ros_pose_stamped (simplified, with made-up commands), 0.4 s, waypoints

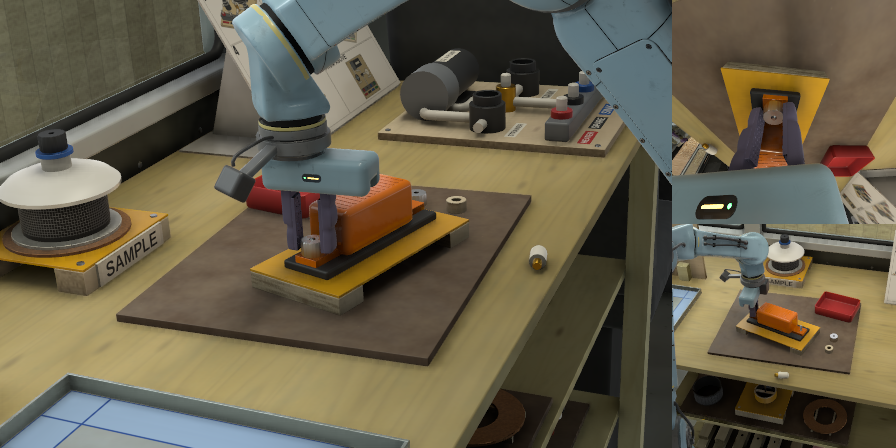R 563 -44 925, 0 0 -100, 100 8 0, 22. Camera 96 807 1331, 42 -83 -38, -90 -43 -6
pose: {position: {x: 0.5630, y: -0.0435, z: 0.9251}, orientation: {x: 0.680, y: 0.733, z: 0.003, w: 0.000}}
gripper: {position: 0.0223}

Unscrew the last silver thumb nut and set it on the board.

pose: {position: {x: 0.5648, y: -0.0451, z: 0.9251}, orientation: {x: 0.718, y: 0.696, z: 0.003, w: 0.002}}
gripper: {position: 0.0374}
